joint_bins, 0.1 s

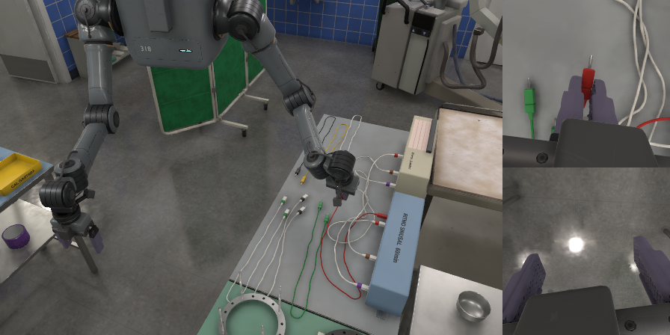R joints 29 -5 -10 67 3 -96 8, 585 -149 101, 0 0 -100, 0 -100 0, 94. L joints -14 29 17 88 59 -111 85, 210 601 63, -37 13 -92, 31 95 0, 11. Torso joints 591. Base. Camera 1197 503 996, -75 -17 -65, -19 98 -3

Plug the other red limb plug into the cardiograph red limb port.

128 128 128 128 128 128 128 255 119 124 139 135 125 134 111 1 128 128 128 128
